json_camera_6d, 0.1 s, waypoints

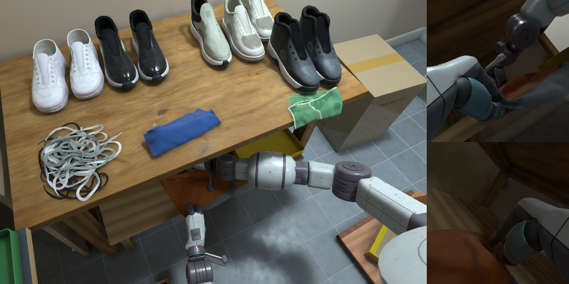R -157 98 1260, -51 25 82, -74 -62 -27, 0, tips 19 52 151, 32 64 155, 5 64 155. L -77 272 1169, -17 -32 93, 11 93 34, 0, tips 21 -48 154, 31 -65 156, 6 -63 154. Base. Camera 1495, 1 -56 -83
{"right": {"position": [-0.157, 0.098, 1.260], "rotation": [-0.443, 0.739, -0.507, -0.735, -0.623, -0.267], "gripper": 0.000, "thumb": [0.019, 0.052, 0.151], "index": [0.032, 0.064, 0.155], "middle": [0.005, 0.064, 0.155]}, "left": {"position": [-0.077, 0.272, 1.169], "rotation": [0.980, -0.157, 0.124, 0.106, 0.935, 0.339], "gripper": 0.000, "thumb": [0.021, -0.048, 0.154], "index": [0.031, -0.065, 0.156], "middle": [0.006, -0.063, 0.154]}, "base": [0.000, 0.000, 0.000]}

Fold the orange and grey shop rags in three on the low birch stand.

{"right": {"position": [-0.158, 0.103, 1.267], "rotation": [-0.449, 0.738, -0.504, -0.733, -0.627, -0.265], "gripper": 0.000, "thumb": [0.019, 0.051, 0.151], "index": [0.032, 0.064, 0.155], "middle": [0.005, 0.063, 0.154]}, "left": {"position": [-0.077, 0.273, 1.171], "rotation": [0.980, -0.158, 0.123, 0.108, 0.935, 0.339], "gripper": 0.000, "thumb": [0.024, -0.069, 0.146], "index": [0.029, -0.047, 0.148], "middle": [0.006, -0.057, 0.151]}, "base": [0.000, 0.000, 0.000]}
